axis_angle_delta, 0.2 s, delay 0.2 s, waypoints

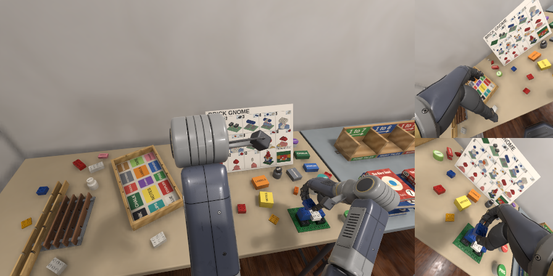R 444 -427 133, 0 1 -100, 99 16 0, 27, tips 15 25 124, 23 66 125, 6 66 126, -10 43 56, -22 42 51. L 426 -49 381, 0 0 -100, -100 0 0, 96, tips 15 12 123, 21 -106 124, 4 -106 125, -13 -107 122, -28 -104 102. Base. Camera 117 -15 760, 75 -12 -65, -15 -99 0

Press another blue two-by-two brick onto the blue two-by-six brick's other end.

right position: 0.2 -6.6 -1.9; rotation: -0.05 0.03 -1.00 9.0; gripper: 1.2; thumb: 0.1 1.7 -0.4; index: -0.1 -0.8 -0.2; middle: 0.0 -0.8 -0.3; ring: 0.0 0.0 0.0; little: 0.1 -0.1 0.1
left position: 0.0 0.0 0.0; rotation: -0.51 -0.86 0.09 0.1
base: 0.0 0.0 0.0
